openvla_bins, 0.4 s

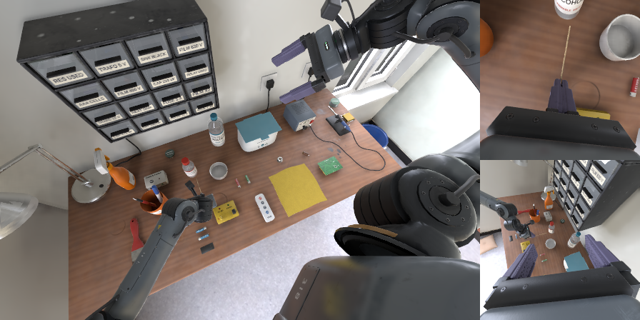R 102 -196 440, -78 24 58, -14 -97 21, 94. L -155 178 782, -16 10 98, 92 -35 18, 1. Base. Camera 807, 0 -46 -89

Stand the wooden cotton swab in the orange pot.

128 128 128 128 128 128 255 127 101 77 138 134 103 0 128 128 128
